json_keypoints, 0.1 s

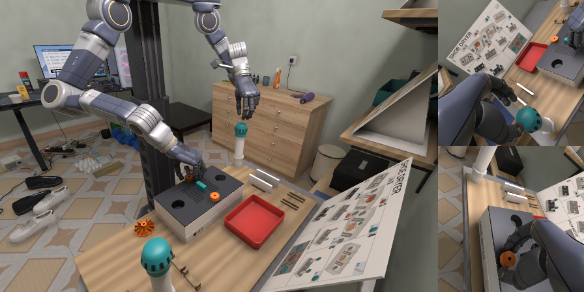R 420 -189 106, 0 0 -100, 59 81 0, 31, tips 15 23 124, 24 68 126, 6 70 125, -10 40 67, -21 39 60. L 410 88 251, 0 0 -100, -91 42 0, 36, tips 15 -21 125, 24 -72 125, 6 -72 126, -10 -41 66, -22 -39 59. Base. Camera 864 -536 529, -59 65 -48, 73 69 4
{"right": {"points": [420.5, -189.0, 225.6, 405.4, -209.3, 105.6, 435.3, -168.2, 105.7], "thumb": [15.1, 22.8, 124.4], "index": [23.9, 67.7, 125.7], "middle": [6.4, 69.7, 125.1], "ring": [-10.3, 40.4, 66.6], "little": [-21.4, 39.1, 59.8]}, "left": {"points": [410.3, 88.7, 371.0, 384.8, 100.2, 251.0, 435.4, 76.7, 250.9], "thumb": [14.7, -21.4, 124.6], "index": [23.7, -71.9, 125.2], "middle": [6.1, -72.2, 125.6], "ring": [-9.7, -40.6, 66.2], "little": [-21.5, -39.4, 59.4]}, "base": [0.0, 0.0, 0.000]}

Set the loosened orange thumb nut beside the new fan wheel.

{"right": {"points": [420.8, -189.1, 226.1, 408.9, -206.4, 106.0, 432.4, -171.2, 106.1], "thumb": [15.1, 26.9, 124.4], "index": [23.9, 61.7, 125.7], "middle": [6.4, 64.7, 125.1], "ring": [-10.4, 40.6, 66.5], "little": [-21.5, 39.6, 59.1]}, "left": {"points": [410.2, 88.7, 371.0, 384.9, 100.0, 251.0, 435.2, 76.8, 251.0], "thumb": [14.6, -21.3, 124.3], "index": [23.9, -71.5, 125.3], "middle": [6.2, -71.6, 125.1], "ring": [-9.7, -40.6, 66.3], "little": [-21.4, -39.2, 59.2]}, "base": [-0.1, 0.1, 0.000]}
